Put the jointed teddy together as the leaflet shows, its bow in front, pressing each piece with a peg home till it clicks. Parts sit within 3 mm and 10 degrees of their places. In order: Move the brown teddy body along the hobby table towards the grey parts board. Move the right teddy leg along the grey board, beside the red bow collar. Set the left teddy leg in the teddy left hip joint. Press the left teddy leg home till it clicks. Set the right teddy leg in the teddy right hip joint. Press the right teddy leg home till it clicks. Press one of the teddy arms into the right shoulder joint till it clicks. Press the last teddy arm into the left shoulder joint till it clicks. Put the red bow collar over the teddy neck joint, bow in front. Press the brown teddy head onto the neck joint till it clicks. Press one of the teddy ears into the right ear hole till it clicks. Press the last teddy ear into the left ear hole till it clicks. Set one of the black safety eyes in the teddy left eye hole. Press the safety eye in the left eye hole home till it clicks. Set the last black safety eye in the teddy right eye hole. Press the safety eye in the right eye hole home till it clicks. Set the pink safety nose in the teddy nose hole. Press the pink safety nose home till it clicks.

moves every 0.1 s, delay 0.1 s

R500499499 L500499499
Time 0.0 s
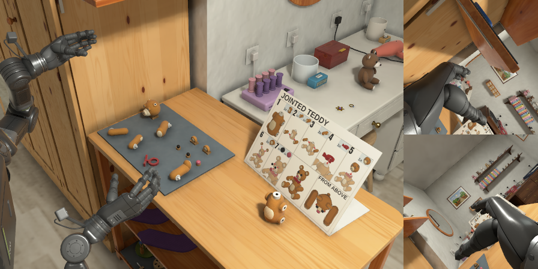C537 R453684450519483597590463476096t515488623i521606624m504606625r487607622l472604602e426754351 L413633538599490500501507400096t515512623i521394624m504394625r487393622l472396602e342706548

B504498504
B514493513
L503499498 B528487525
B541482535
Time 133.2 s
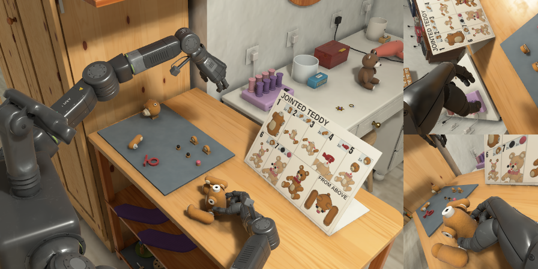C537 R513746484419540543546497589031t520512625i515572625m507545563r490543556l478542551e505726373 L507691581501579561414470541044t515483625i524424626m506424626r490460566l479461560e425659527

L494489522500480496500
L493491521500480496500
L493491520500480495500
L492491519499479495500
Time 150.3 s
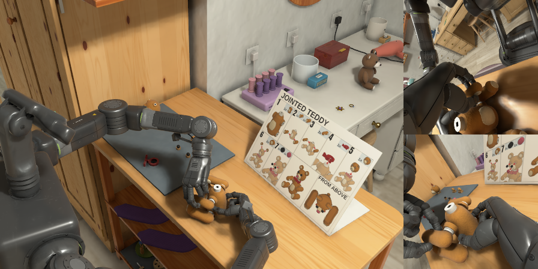C537 R512746482420540545548495588027t521521624i514580625m507545563r490543556l478542551e504728370 L495736479522596484547504588022t516468623i525432626m507431626r490457556l478458551e431693527

R493510495t497524493i505463491 L511504509t504468485i496521493m499522491
Rt498531488i507453485 Lt503469486m498522491
R494510497t499535486i508448482 Lt503468485i497523493m498523491
Rt500535485i509445480 Lt504468484i496525492m497525490
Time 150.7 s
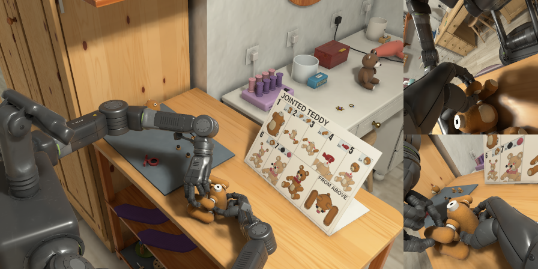C537 R512746481421540546548495587023t521527623i514585625m507545563r490543556l478542551e504728369 L496735479521596484548504588022t516466623i525430626m507429626r490457556l478458551e432693526

R496509499i508443479 L508505506
R500508503t499529487i508443481 L504505503
R504507507t499525489i508444484 L501504499
R506504509t498523491i507448487 L498503496
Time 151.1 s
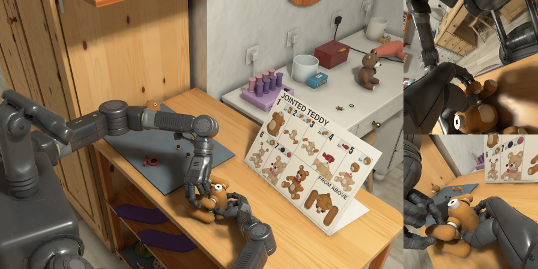C537 R511746481420540545547495588022t520529623i514587624m507545563r490543556l478542551e504728371 L496736479522596484547504588021t515466623i523430626m505430626r490457556l478458551e431693527

R507501508t498524492i506453489 L497502494t504467484i498523493m500522491
R506501505t499526492i505460491 L498501495t504467485i499520494m501519493
R504501503t499526493i504471494 Lt504468485i499517494m501517493
R503502501t499522495i503480497r500500499 Lt504469487i498516495m501515494
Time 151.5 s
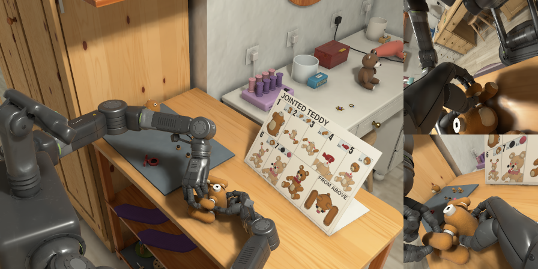C537 R513746484419540543546496589029t519516625i514575625m507545563r490543556l478542551e504727374 L495736478523596486546502589022t515470624i524434626m506434626r490457556l478458551e430693528

Rt499517497i503486498 Lt503471489i498514496m499514495
Rt499513498i502489499 Lt503472489i498513496m499513495
Rt499511499i501490499 L502501500500500500500m499512495
hold
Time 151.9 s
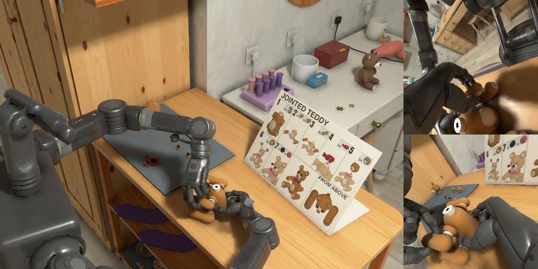C537 R513746484419540543546497589030t519515625i515576626m507545563r490543556l478542551e504727374 L495736478523596486545502589022t515470624i524434626m506434626r490457556l478458551e430693528

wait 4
Rt500512498
hold
Rt501517497i501488498 Lt502480494i499509498m500509497
Rt501521496i501486497 Lt500494498i500503499m500503499
Rt501524495i501484497 Lt500501500i500499500m500499500
Rt501521496 Lt500501500i500498500m500498500
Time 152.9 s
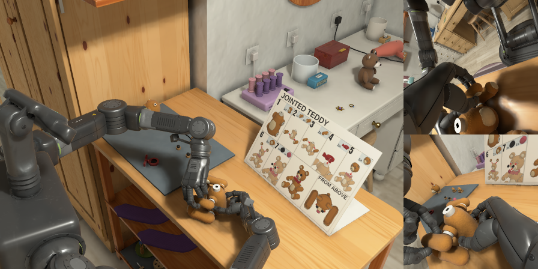C537 R513746484419540543546497589029t519516624i514576626m507545563r490543556l478542551e504727374 L495736478523596486546502589025t515473624i524433626m506433626r490457556l478458551e430693528

Rt502519497i502484497 Lt500501500i500498500m500497500
Rt502518497i502485497 Lt500501500i500497500m500497500
Rt502517497i502486497 Lt500505500i500494500m500494500r500501502l500501501
Rt501516498i501486498 Lt500509500i500494500m500494500r500500504l500502504
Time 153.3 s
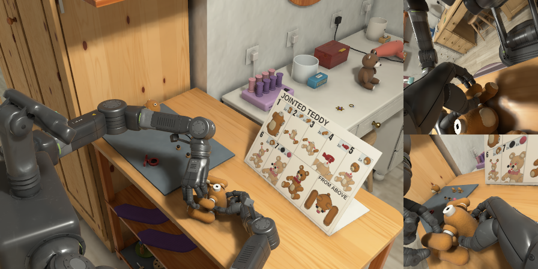C537 R513746484419540543546497589029t520516624i514576625m507545563r490543556l478542551e504727374 L494736478523596486546502589031t515475624i524429626m506429626r490458556l478458551e430693528

Rt501521496i501485497 Lr500501503l500501503
Rt501526494i502482496 Lt500504500r500502506l501501505
Lr500501504
Rt502521496i503481497 Lt500499500m500500499r500500504
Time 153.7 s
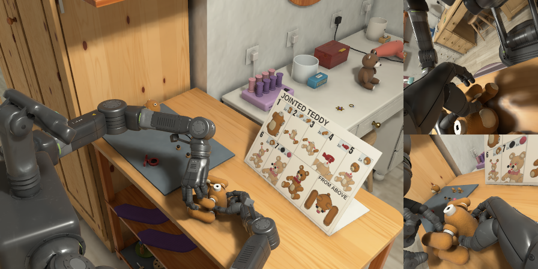C537 R513746484419540543546496589028t519517624i513577625m507545563r490543556l478542551e504727374 L494736478523596486546502589043t515482624i524425626m506425626r490460562l478460556e430693528

L502499500r500500502l500500502
R502503500t502522495 L499490501r500500502
R502504500t501520496 L496479502l500500502
Rt501519496i502482497 L494468504r500500502
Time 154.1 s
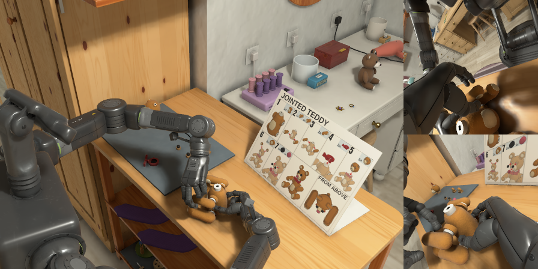C537 R513746484419540544546496589028t520517624i514577626m507545563r490543556l478542551e504727374 L493732478523596486546502589042t515482624i524425626m506425625r490459565l478460558e429692529

Rt501518497 L494462504500501501500
Rt501517497i501483497 L496460504e488478510
L498465503e488480509
Rt501519496i502483497 L500480502e488488509
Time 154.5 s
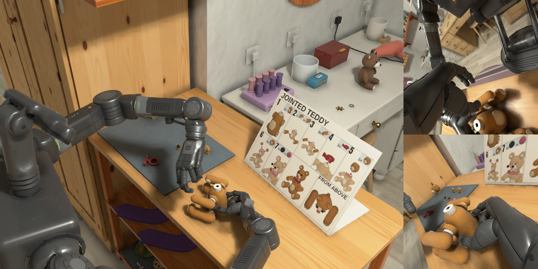C537 R513746484419540544546496589029t520517624i514577626m507545563r490543556l478542551e504727374 L490716480523596486546502589042t515482624i524425626m506425625r490459566l478460559e428684530

L501493501
Rt501518496
Rt501521496i502482497
Rt501524494i502480496
Lt500501500i500498500m500501500
